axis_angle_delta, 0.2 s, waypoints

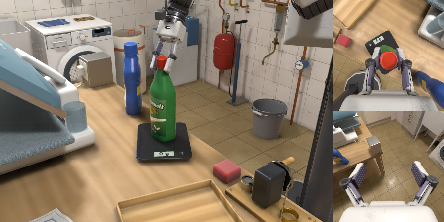R 606 -226 448, 80 38 -46, 44 -90 2, 96. L 476 498 263, 11 56 -82, 98 -19 0, 34. Camera 159 1383 589, 29 -85 -45, -95 -32 0

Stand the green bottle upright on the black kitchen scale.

right position: 0.0 0.0 0.0; rotation: 0.50 -0.86 -0.04 0.1
left position: 0.1 -0.1 -0.3; rotation: -0.52 -0.40 -0.76 0.1; gripper: 2.8
